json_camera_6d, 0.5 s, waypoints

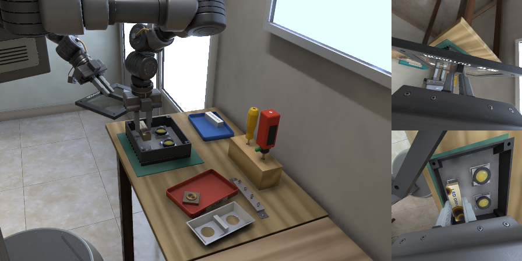R -169 -11 1144, -5 86 50, 91 -16 37, 25. L -309 -137 1258, 67 74 -4, 50 -40 76, 11. Base. Camera 658, 6 -86 -50
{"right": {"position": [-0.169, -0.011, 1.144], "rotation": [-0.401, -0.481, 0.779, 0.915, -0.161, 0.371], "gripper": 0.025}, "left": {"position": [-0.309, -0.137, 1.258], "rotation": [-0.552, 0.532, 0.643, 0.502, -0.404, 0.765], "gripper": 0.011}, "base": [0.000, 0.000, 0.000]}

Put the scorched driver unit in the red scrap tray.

{"right": {"position": [-0.115, 0.003, 1.096], "rotation": [-0.401, -0.480, 0.780, 0.915, -0.160, 0.372], "gripper": 0.022}, "left": {"position": [-0.309, -0.137, 1.257], "rotation": [-0.548, 0.535, 0.643, 0.502, -0.404, 0.765], "gripper": 0.000}, "base": [0.000, 0.000, 0.000]}
